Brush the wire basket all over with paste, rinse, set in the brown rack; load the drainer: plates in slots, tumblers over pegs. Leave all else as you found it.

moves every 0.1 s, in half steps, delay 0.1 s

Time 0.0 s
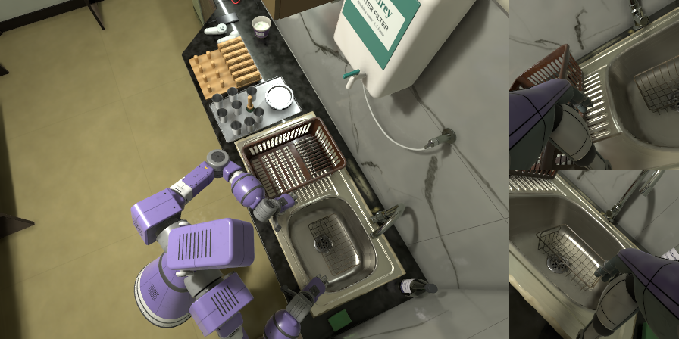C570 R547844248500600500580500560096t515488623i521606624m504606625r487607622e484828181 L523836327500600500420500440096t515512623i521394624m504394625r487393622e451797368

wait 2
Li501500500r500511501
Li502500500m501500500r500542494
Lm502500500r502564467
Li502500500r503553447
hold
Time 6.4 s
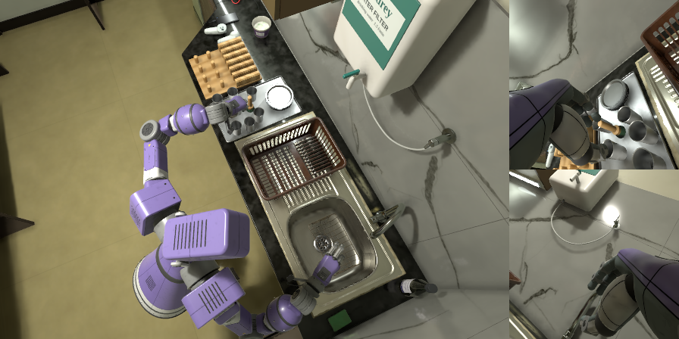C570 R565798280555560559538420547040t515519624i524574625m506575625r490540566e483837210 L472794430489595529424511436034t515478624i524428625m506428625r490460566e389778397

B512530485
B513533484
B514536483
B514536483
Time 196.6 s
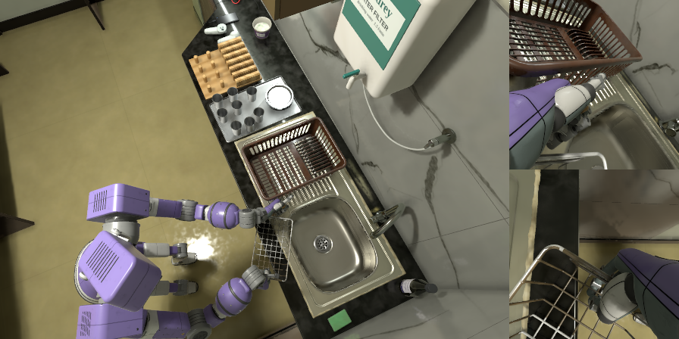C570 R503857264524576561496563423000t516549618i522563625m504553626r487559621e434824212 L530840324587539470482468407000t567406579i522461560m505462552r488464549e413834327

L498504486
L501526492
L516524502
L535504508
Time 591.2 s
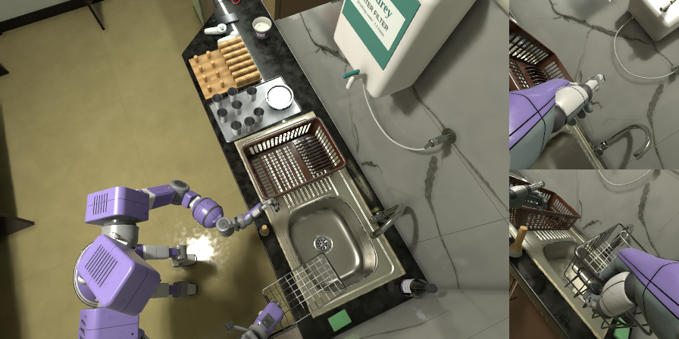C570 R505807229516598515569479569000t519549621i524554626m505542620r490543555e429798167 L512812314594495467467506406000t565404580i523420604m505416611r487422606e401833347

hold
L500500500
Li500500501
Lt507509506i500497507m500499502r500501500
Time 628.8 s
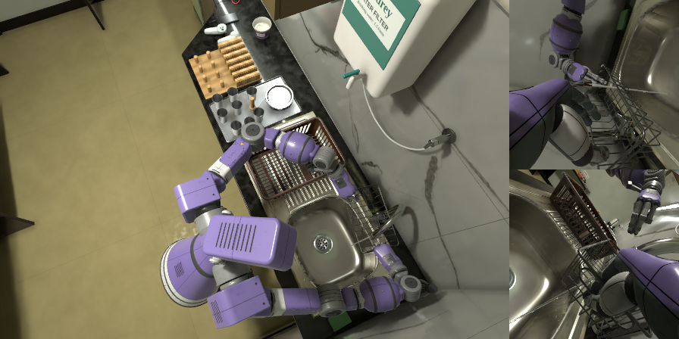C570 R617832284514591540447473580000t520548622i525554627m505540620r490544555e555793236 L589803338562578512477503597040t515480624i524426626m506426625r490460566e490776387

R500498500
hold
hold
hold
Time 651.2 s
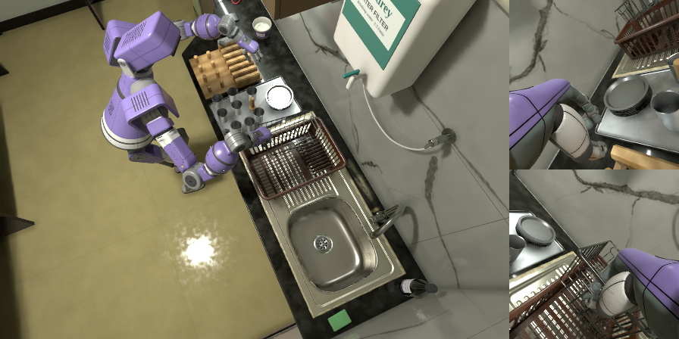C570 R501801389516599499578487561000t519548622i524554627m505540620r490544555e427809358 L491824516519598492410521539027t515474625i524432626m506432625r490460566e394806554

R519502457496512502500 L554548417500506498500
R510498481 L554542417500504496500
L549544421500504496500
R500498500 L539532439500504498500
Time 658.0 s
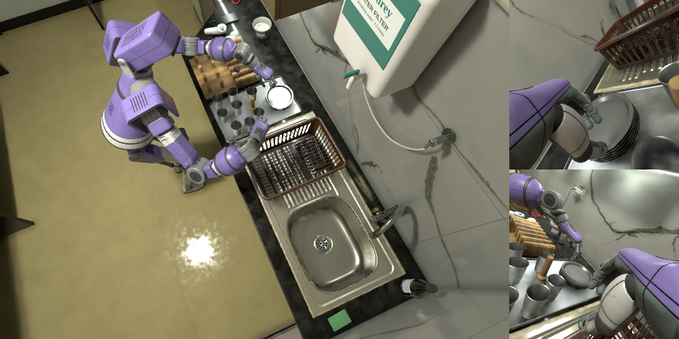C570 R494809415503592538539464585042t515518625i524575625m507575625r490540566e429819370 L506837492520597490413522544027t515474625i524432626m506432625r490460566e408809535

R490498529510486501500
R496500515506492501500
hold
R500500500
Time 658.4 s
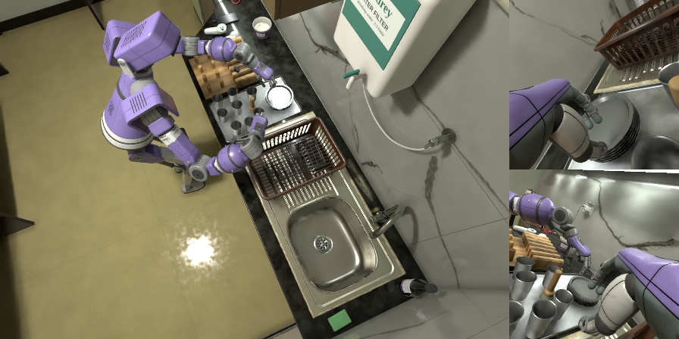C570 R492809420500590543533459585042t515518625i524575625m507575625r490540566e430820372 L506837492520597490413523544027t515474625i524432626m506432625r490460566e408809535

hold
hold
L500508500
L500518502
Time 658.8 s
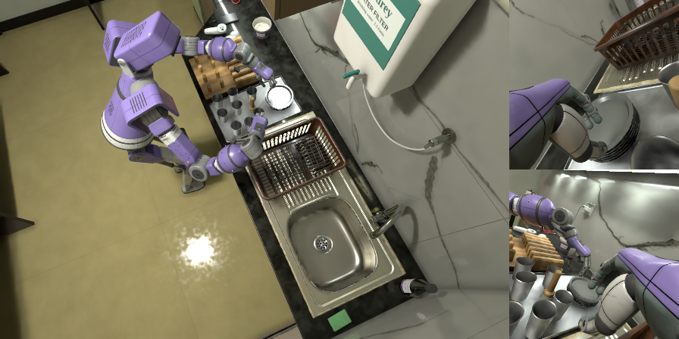C570 R492809420500590543533459585042t515518625i524575625m507575625r490540566e430820372 L506838492520597490413523544027t515474625i524432626m506432625r490460566e408809535

L502532504500502500500
L502540504500504500500
L500536504
L500528502
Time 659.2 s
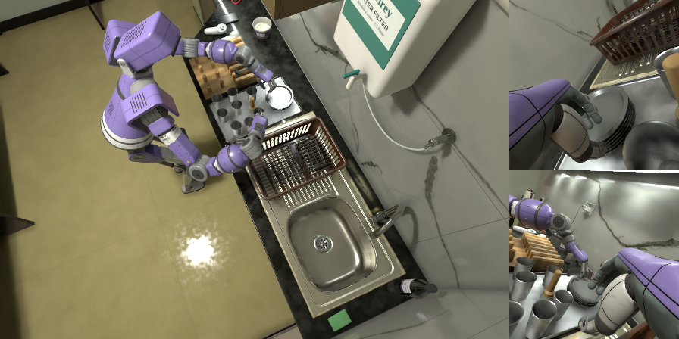C570 R492809420500590543533459585042t515518625i524575625m507575625r490540566e430820372 L506845493520597490414522545027t515474625i524432626m506432625r490460566e407812534

L500520500
L500512500
hold
hold
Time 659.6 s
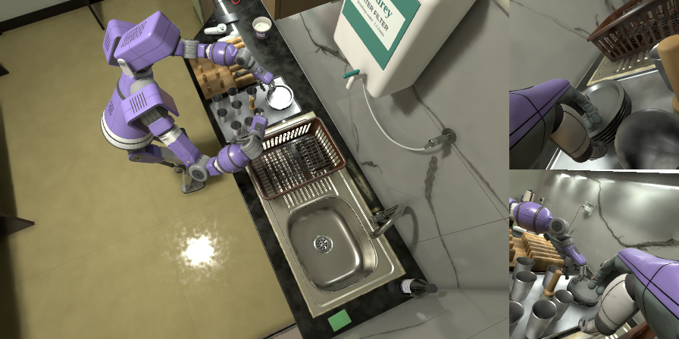C570 R492809420500590543533459585042t515518625i524575625m507575625r490540566e430820372 L506848493520597490414523545027t515474625i524432626m506432625r490460566e406812533

Lt500495500i500506500m500505500
hold
Lt500495500i500506500m500505500
Lt500495500i500506500m500506500
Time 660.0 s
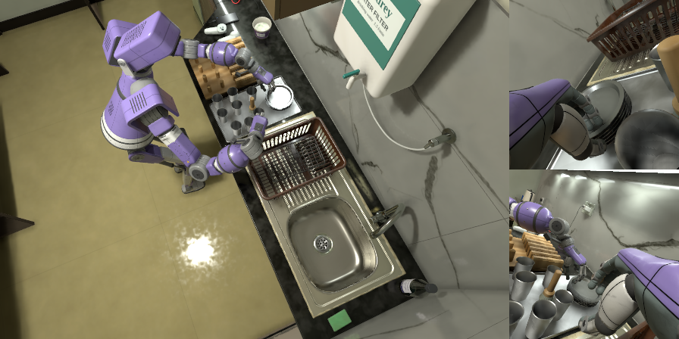C570 R492809420500590543533459585042t515518625i524575625m507575625r490540566e430820372 L506848493520597490414523545018t515470625i524437626m506436626r490460566e406812533

Lt500495500i500506500m500505500
Lt500495500i499507500m500506500
Lt500495500i499502500m500506500
Lt500495500i499502499m500506500
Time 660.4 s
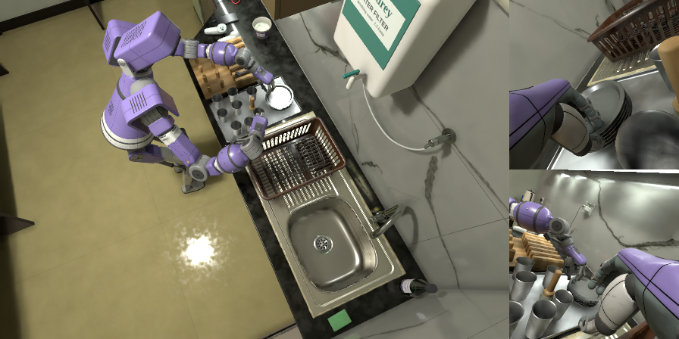C570 R492809420500590543533459585042t515518625i524575625m507575625r490540566e430820372 L506847493520597490414523545009t515465625i524441627m506441626r490460566e406812533

Lt500498499i499506498m500502499
Lt501493497i499508497m500504497r500500499
Lt501488495i499510497m500506496r500500497
Lt501485495i498510497m499507496
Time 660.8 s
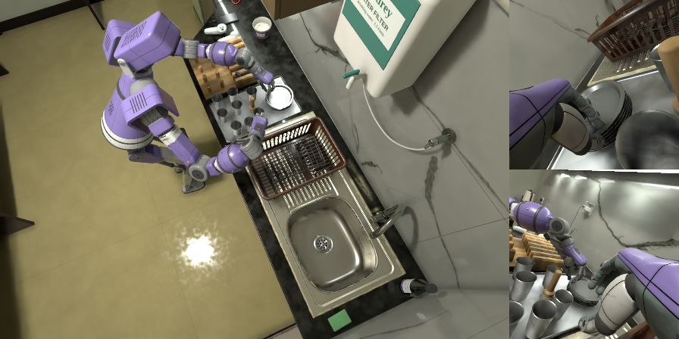C570 R492809420500590543533459585042t515518625i524575625m507575625r490540566e430820372 L506848493520597490414523545006t515464624i524442626m507442625r490460565e406812533

Lt501486495r500500497
Li498510497r500500497
hold
Lr500500497
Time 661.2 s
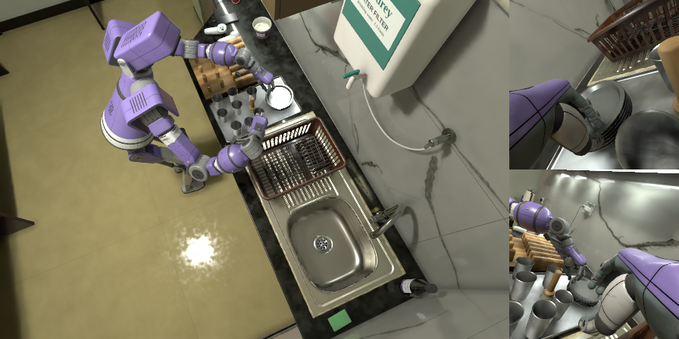C570 R492809420500590543533459585042t515518625i524575625m507575625r490540566e430820372 L506848493520597490414523545005t515463624i524442626m506443625r490459561e406812533

hold
Lr500499497
L500498500
L500492500
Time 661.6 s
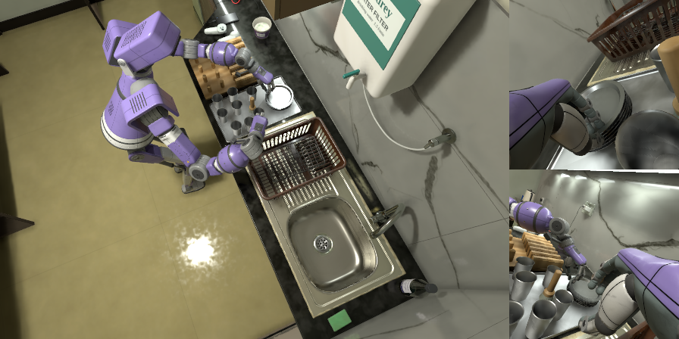C570 R492809420500590543533459585042t515518625i524575625m507575625r490540566e430820372 L506847493520597490414523545005t515463624i524442626m506443625r490459558e407812533

L502480500500502500500r500499498
L504464500
L509450495m500504499
L517440490
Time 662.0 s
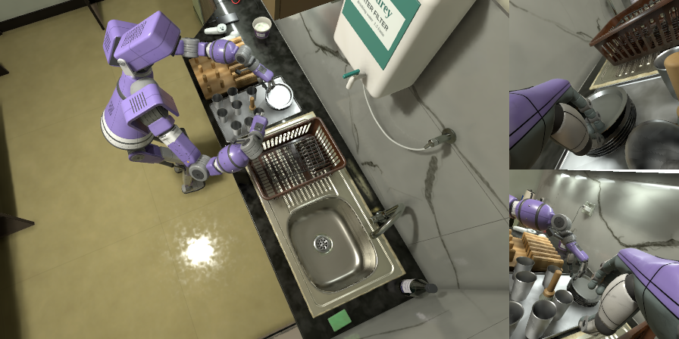C570 R492809420500590543533459585042t515518625i524575625m507575625r490540566e430820372 L507841493520597489414523546003t515462624i524444626m506444624r490458556e408810534

L526432485
L536426481
L540424479
L538422481t500491497m500504498r500499499
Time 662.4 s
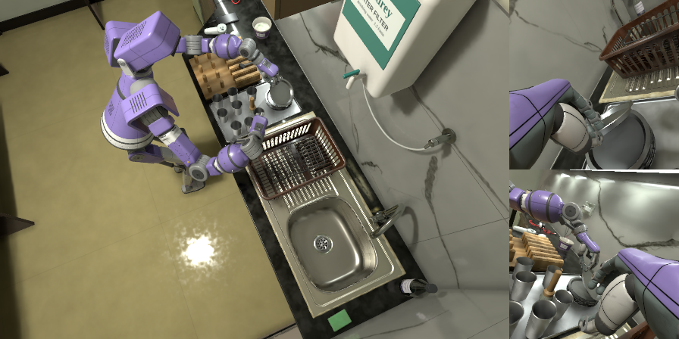C570 R492809420500590543533459585042t515518625i524575625m507575625r490540566e430820372 L514825489520597489414523546000t515459623i524445625m506444625r490458556e416800529

L521426493504502500500
L494432517510506501500
L467446542516512500500i498507497m500506497e489472546
L443458563522516499500
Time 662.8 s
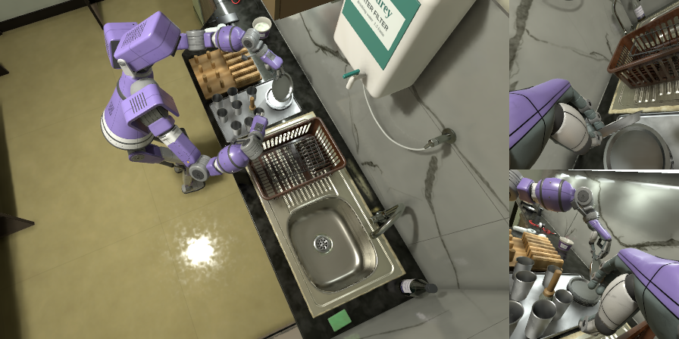C570 R493809419500590543533459585042t515518625i524575625m507575625r490540566e430820372 L514811492519598495416519551000t514459623i524446625m506444625r490457555e419791531

L430470573526516501500
L427474576528516501500
L425478578531514502500
L425484578532512502500
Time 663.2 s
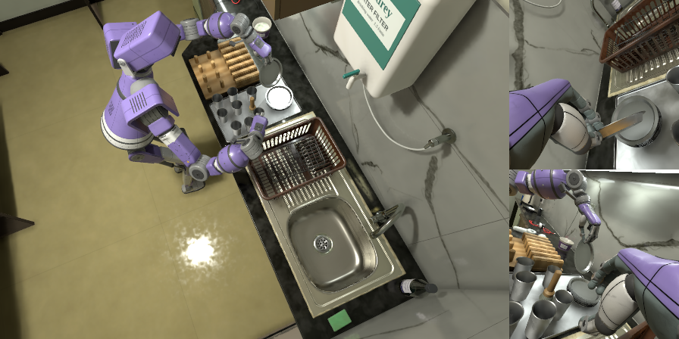C570 R492809420500590543533459585042t515518625i524575625m507575625r490540566e430820372 L499805509520597514423507563000t514459623i523446625m507444625r490457555e410789547

L423488580533512504500
L423492580533510504500
L425496578533506504500
L423500580533506504500t503491497m499507496e438486556
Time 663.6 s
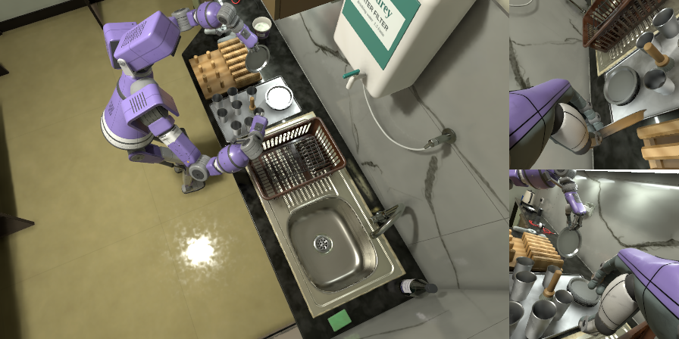C570 R492809420500590543533459585042t515518625i524575625m507575625r490540566e430820372 L483802527521591535427490568000t514459623i523446625m507444625r490457555e399787559

L423504582533506504500e434486552
L425506582533504504500e431488547
Re503502506 L427508579533504504500
L427508579533504504500
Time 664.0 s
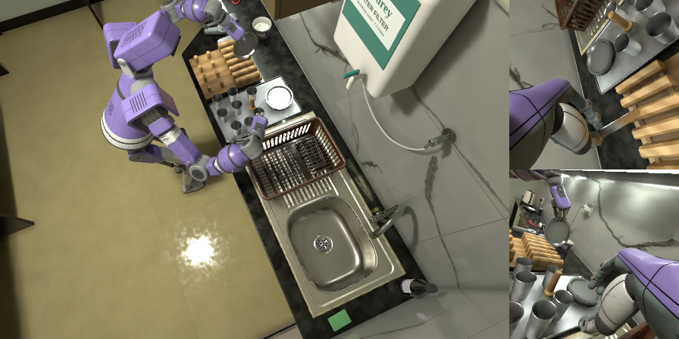C570 R492809420500590543533459585042t515518625i524575625m507575625r490540566e430821372 L467803545521580556430472566000t515459623i523446625m506444624r490457555e384785570

L427508579531504504500
L427508581531506504500
L438508568527506505500t502491497i500505498m500506497
L456504550521504504500
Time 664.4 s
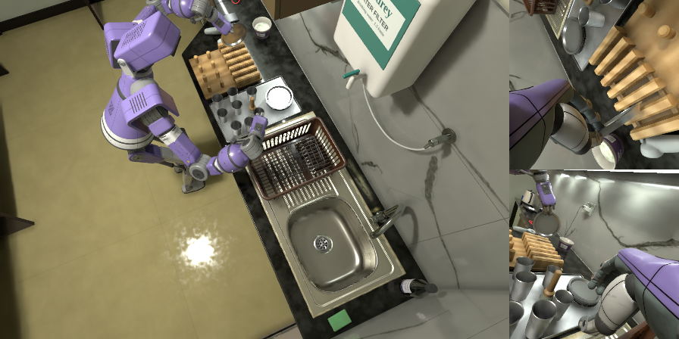C570 R492809420500590543533459585042t515518625i524575625m507575625r490540566e430821373 L452804563522567571434456561000t515460623i523447625m506445624r490457555e367783577

L475502529510502503500
L491500511504500501500
hold
hold
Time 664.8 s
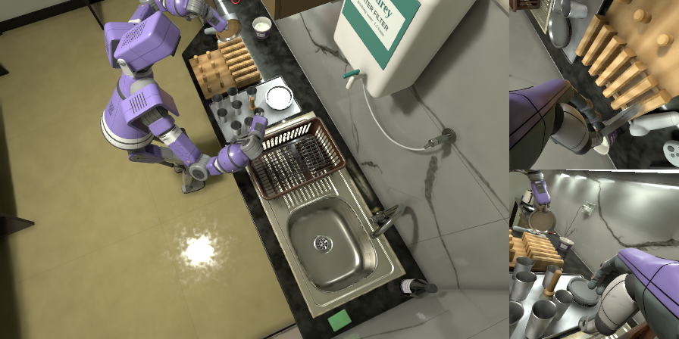C570 R492809420500590543533459585042t515518625i524575625m507575625r490540566e430821373 L449804567522563575435452559000t515460623i524447625m507444624r490457555e363782578

hold
L500508500498502498500t502485495i498507498m499509496
L500520500495504495500t502484494
L498534502495504495500i498508497m499510495
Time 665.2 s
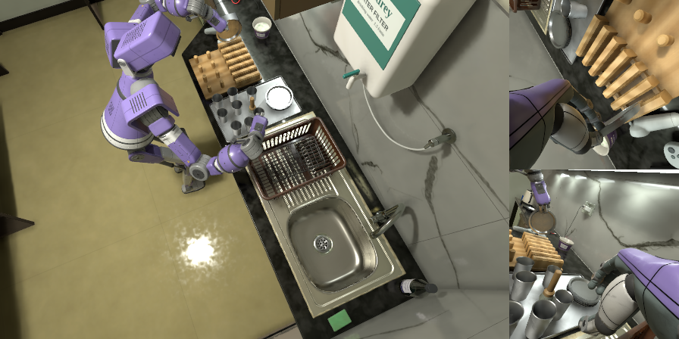C570 R493809420500590543533459585042t515518625i524575625m507575625r490540566e430821372 L449806567524564573435454561000t515459623i524447625m507445624r490457555e361783578

L500546502495504495500t502484494i498509497
L500552500498502496500
L500554498
L500546500
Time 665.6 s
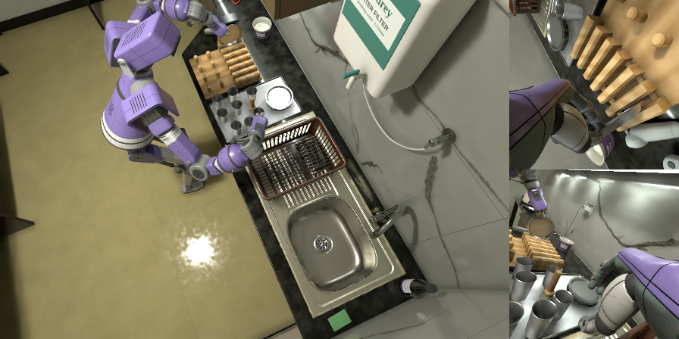C570 R492809420500590543533459585042t515518625i524575625m507575625r490540566e430821372 L449817567526565572435457563000t515459623i524447625m507445624r490457555e357786578

L500536500
L500524500
L500514500
L500506500t503483493m498510495
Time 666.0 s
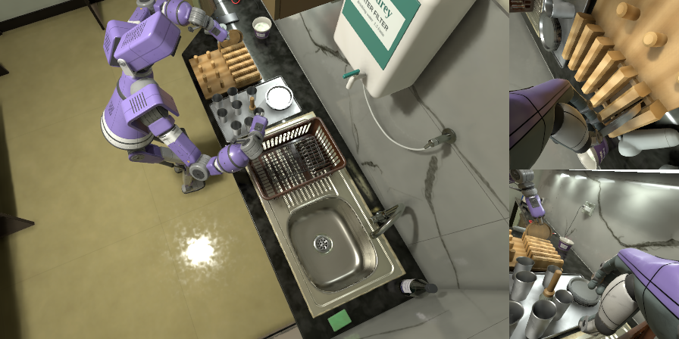C570 R492809420500590543533459585042t515518625i524575625m507575625r490540566e430821373 L449822567526564572434457562000t514459623i524448625m507445624r490457555e356788577

hold
hold
Lt502491497i499504499m500505498
Lt501500500i500499500m501500500
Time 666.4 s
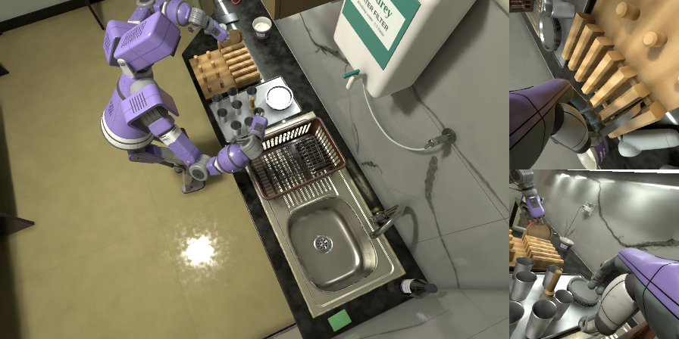C570 R492809420500590543533459585042t515518625i524575625m507575625r490540566e430821373 L449823567527564572435457562000t513459623i524448625m505445624r490457555e356788577

Lt501501500m501499500
Lt501501500i500498500m501498500
Lt501501500i500497500m500497500
Lt501502500i500497500m500497500
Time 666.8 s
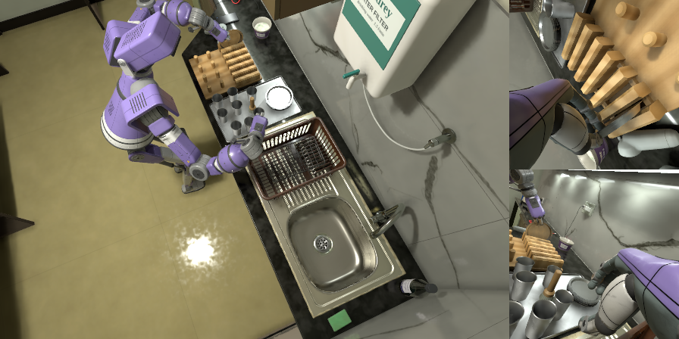C570 R492809420500590543533459585042t515518625i524575625m507575625r490540566e430821373 L449823567526565572435457562003t513462624i524446625m507443625r490457555e356788577

Lt501509500i500489500m500492500r500502504
Lt501512500i500487500m500490500r500503506
Lm500492501r500502508
hold
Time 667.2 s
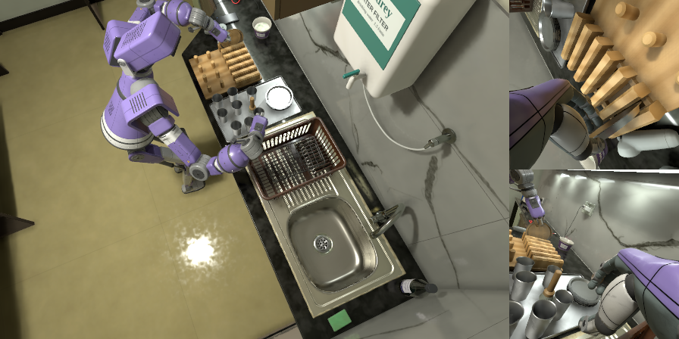C570 R492809420500590543533459585042t515518625i524575625m507575625r490540566e430821373 L449823567526565572435457563024t514472624i524434625m506433625r490460561e356788577

Lr500500505
hold
hold
hold
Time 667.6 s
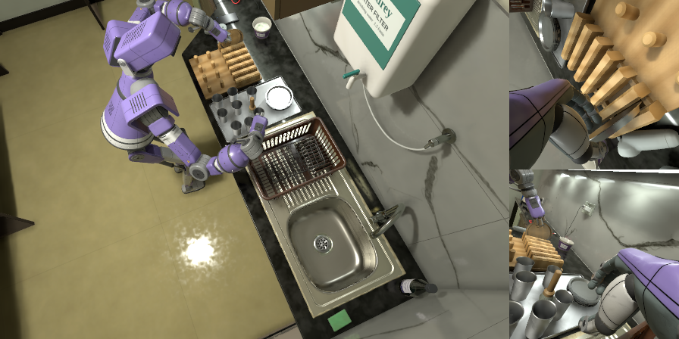C570 R492809420500590543533459585042t515518625i524575625m507575625r490540566e431821372 L449823567526565572435457563027t515474624i524432625m506432625r490460566e356788577

L498494498
L494484499
L487468496
L485454490498500500500
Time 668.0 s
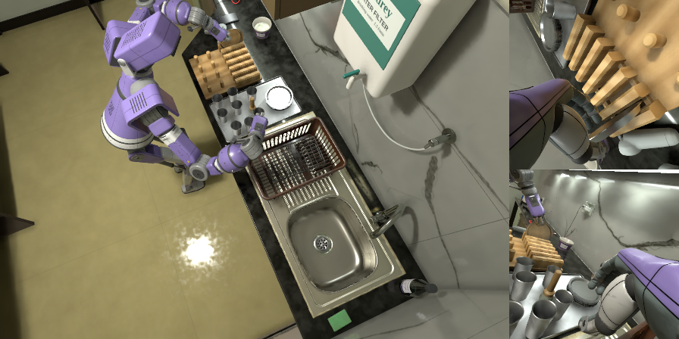C570 R492809420500590543533459585042t515518625i524575625m507575625r490540566e430821372 L447820566526565572435457563027t515475624i524432625m506432625r490460566e355787578

L499454474492498499500e514484502
L522472449484498498500e540496497
L544490432475496497500
L559502422469494498500
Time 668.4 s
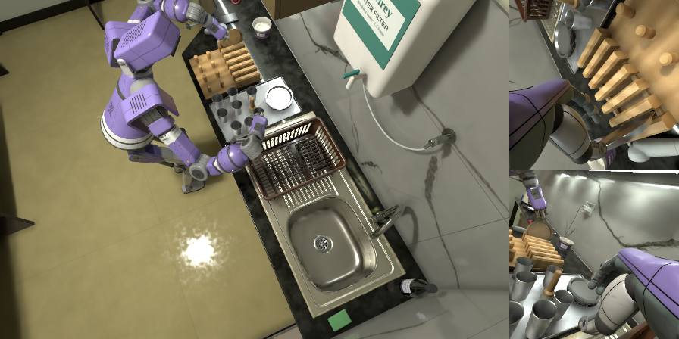C570 R492809420500590543533459585042t515518625i524575625m507575625r490540566e430821372 L451813556526572564433466566027t515475624i524432625m506432625r490460566e362786577

L567512419468492498500
L569520419468490498500
L569524423468488498500
L571528423465488496500
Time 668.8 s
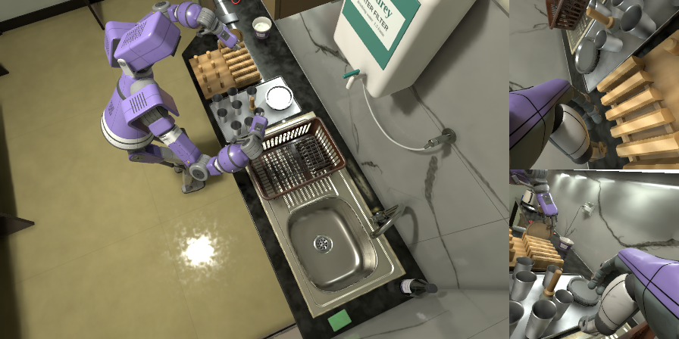C570 R492809420500590543533459585042t515518625i524575625m507575625r490540566e431821372 L466817538522586547428483567027t515475624i524432625m506432625r490460566e379793570

L571530425465488496500
L572532427468488498500
L574536426468488498500
L572538429468488498500
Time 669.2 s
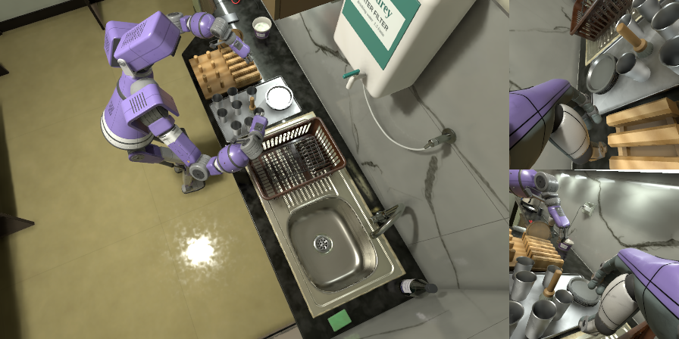C570 R492809420500590543533459585042t515518625i524575625m507575625r490540566e431821372 L481825521520595526421499562027t515475624i524432625m506432625r490460566e392801559

L572536429468488498500
L570538431467488496500e542524445
L570538429467488496500
L570538429469490498500
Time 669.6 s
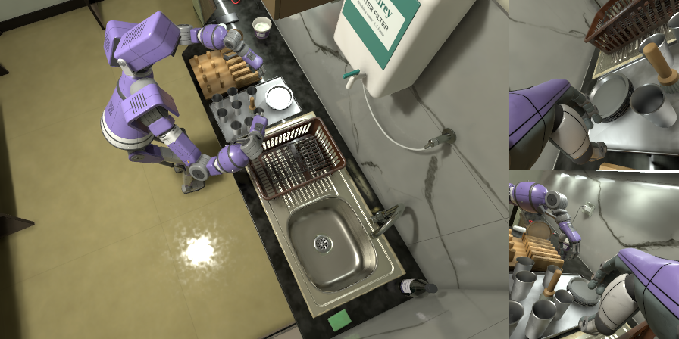C570 R492809420500590543533459585042t515518625i524575625m507575625r490540566e430821372 L496833504519598503416514553027t515475624i524432625m506432625r490460566e402806546

L559532440473492497500
L545524454480494498500
L525514475490496497500
L509504493
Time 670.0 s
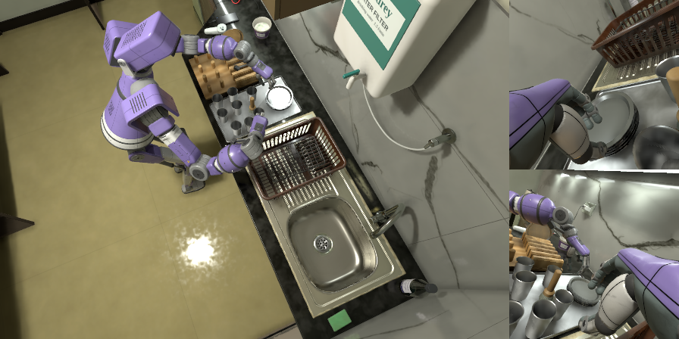C570 R493809420500590543533459585042t515518625i524575625m507575625r490540566e430821372 L506838493519598490414522546027t515475624i524432625m506432625r490460566e408808536

L502502500
hold
L500500500500500500500
L500504500
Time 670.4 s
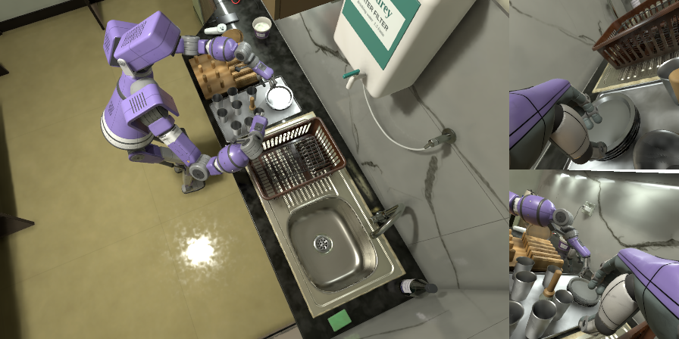C570 R492809420500590543533459585042t515518625i524575625m507575625r490540566e430821373 L506838493520597490414522546027t515475624i524432625m506432625r490460566e408809535

L500514502
L500528502
L498540500
L498540500
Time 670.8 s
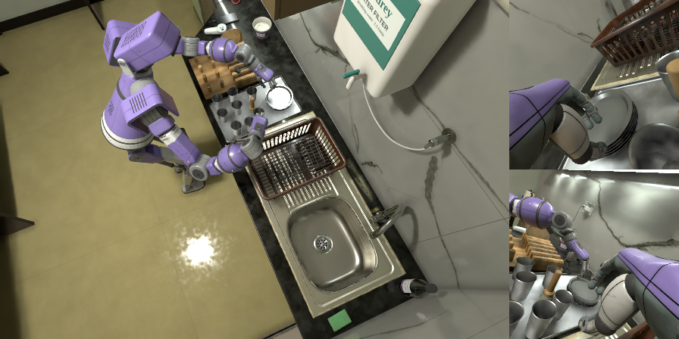C570 R492809420500590543533459585042t515518625i524575625m507575625r490540566e430821373 L506844493520597490414522546027t515475624i524432625m506432625r490460566e407811535

L500534502
L500524500
L500516500
L500508500
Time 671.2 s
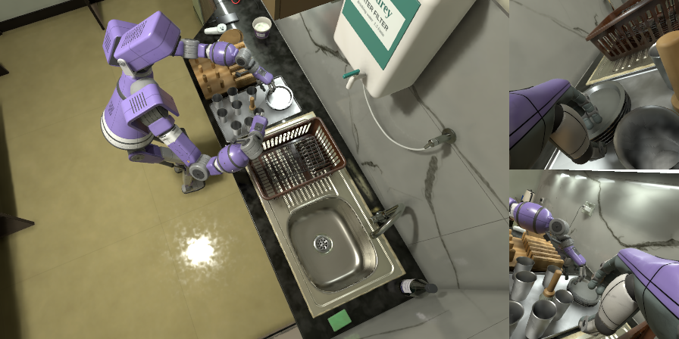C570 R492809420500590543533459585042t515518625i524575625m507575625r490540566e430821373 L506849493520597490414522546027t515475624i524432625m506432625r490460566e406813533

hold
hold
Lt500496501i500505500m500505500
hold
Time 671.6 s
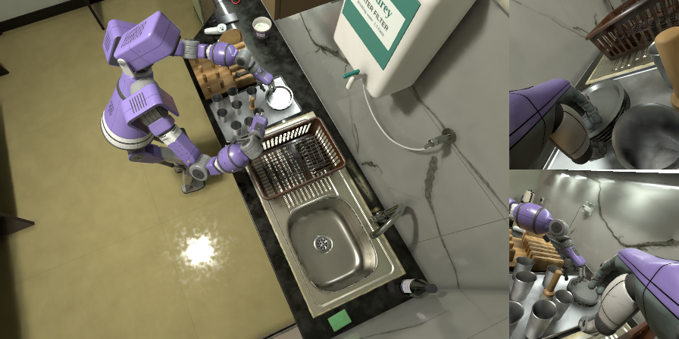C570 R492809420500590543533459585042t515518625i524575625m507575625r490540566e430821373 L506849493520597490414523546026t515474624i524433625m506433625r490460566e406813533

Lt500496500i499505500m500505500
Lt500495500i499506500m500506500
Lt500494500i500505500m500506500
Li500505500m500506500
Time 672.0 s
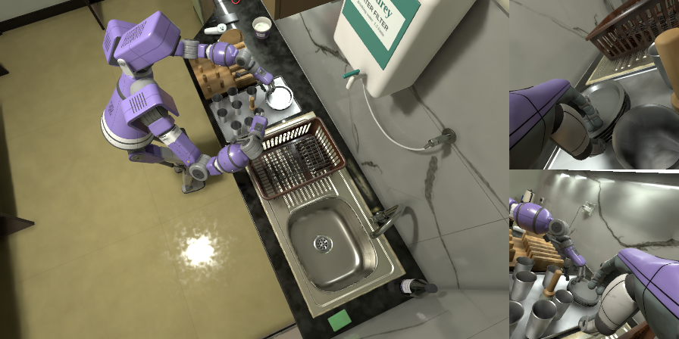C570 R492809420500590543533459585042t515518625i524575625m507575625r490540566e430821373 L506849493520597490414523546014t515468625i524440626m507438626r490460566e406813533

Lt500495500i500506500m500506500
Lt500495500i500501500m500506500
Lt500499499m500507499
Lt500497499i499504499m500503499
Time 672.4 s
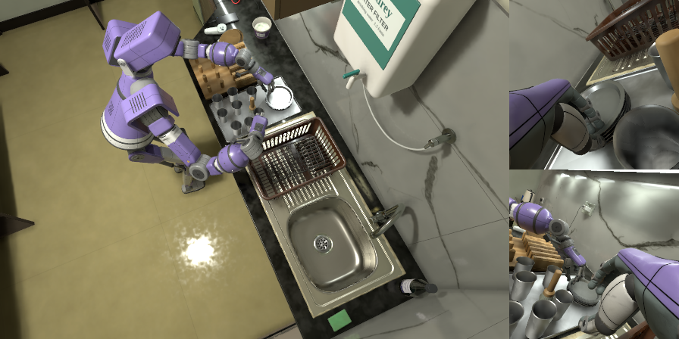C570 R492809420500590543533459585042t515518625i524575625m507575625r490540566e430821373 L506849493520597490414523546009t515465625i524441626m507442627r490460566e406813533

Lt501492497i499508498m499505497r500500499
Lt501487496i498510497m499507496r500500497
Lt502484495i498510497m499508496
Lr500500497
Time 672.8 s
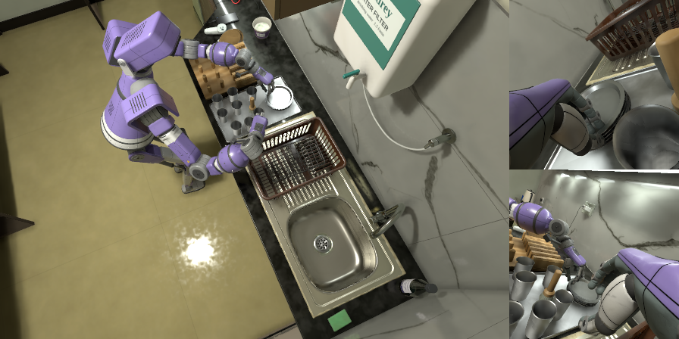C570 R492809420500590543533459585042t515518625i524575625m507575625r490540566e430821373 L506849493520597490414523546006t515463624i524442626m506443626r490459563e406813533

Lt502486495r500500497
Lt501486495i498510496
Lr500499497
hold
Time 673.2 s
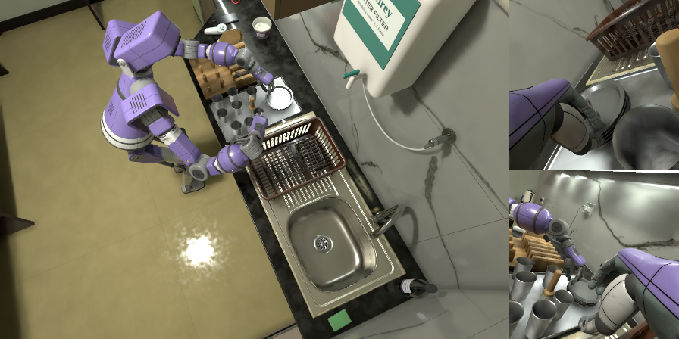C570 R492809420500590543533459585042t515518625i524575625m507575625r490540566e430821373 L506849493520597489414523546005t515463624i523443626m506443626r490459560e406813533

Lr500499497
hold
L498500502
L498492502r500499498
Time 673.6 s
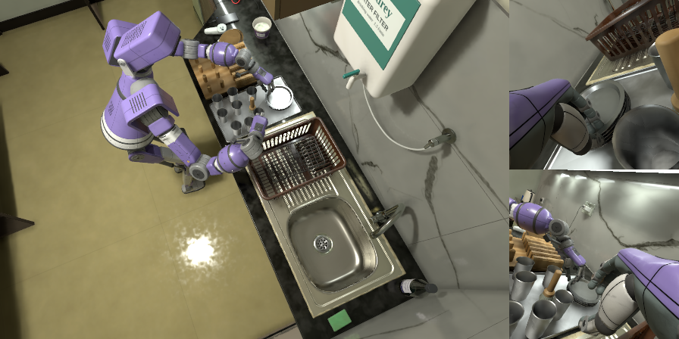C570 R492809420500590543533459585042t515518625i524575625m507575625r490540566e430821373 L506849493520597489414523546005t515463624i523443626m506443626r490458558e406813533

L502478500
L506462497
L511448493
L517438490498500500500
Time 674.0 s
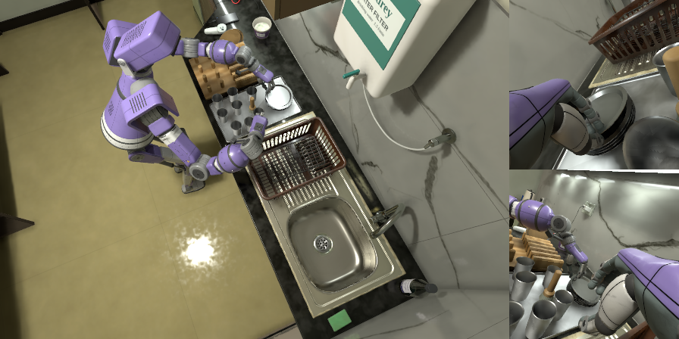C570 R492809420500590543533459585042t515518625i524575625m507575625r490540566e430821373 L507842493520597490414523546003t515462624i523444625m506444625r490457556e408810534

L527430487
L538426481
L542424479
L536422481502500500500
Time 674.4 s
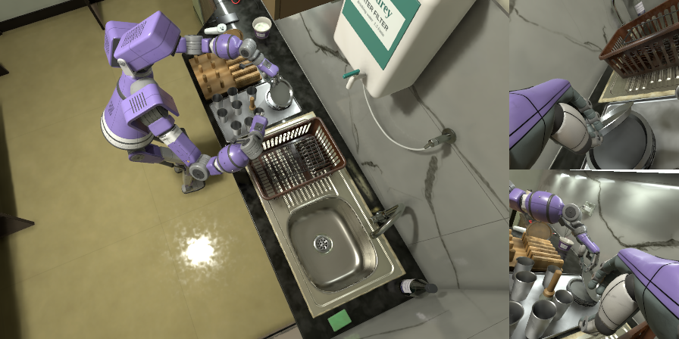C570 R492809420500590543533459585042t515518625i524575625m507575625r490540566e430821372 L515826489520597489414523546000t515460623i523446625m506445625r490457556e416800529

L518424496506504499500t501491497
L489432522512510499500
L461446547520514498500e486474552
L440454566528518499500
